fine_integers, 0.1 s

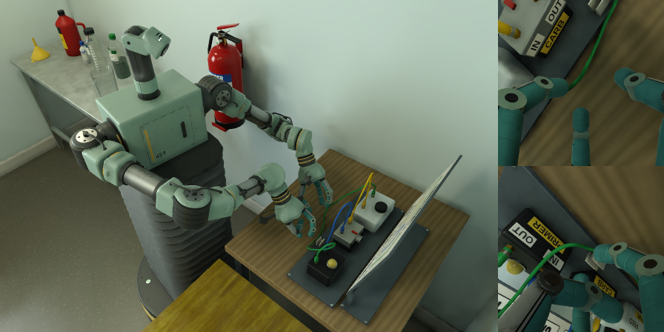R 506 206 867, 50 14 -85, -47 87 -13, 33, tips 0 28 103, 20 12 147, -19 11 147. L 449 348 867, 58 -8 -81, -28 -95 -11, 44, tips 0 45 147, 20 -11 147, -20 -11 147. Base. Camera 1003 -361 1890, -58 43 -69, 63 78 -4
50630,20580,86655,-6735,25004,87,3308,0,2808,10268,1989,1155,14674,-1947,1136,14700,44857,34827,86699,-29397,4746,-9573,4435,0,4507,14680,1984,-1146,14661,-1950,-1131,14650,0,0,0

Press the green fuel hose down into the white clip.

51206,20710,85993,-6737,25005,88,3312,0,2814,10262,1995,1170,14669,-1952,1150,14696,45376,34745,85968,-29398,4744,-9576,4397,0,4498,14678,2018,-1151,14675,-1956,-1148,14646,-5,8,4
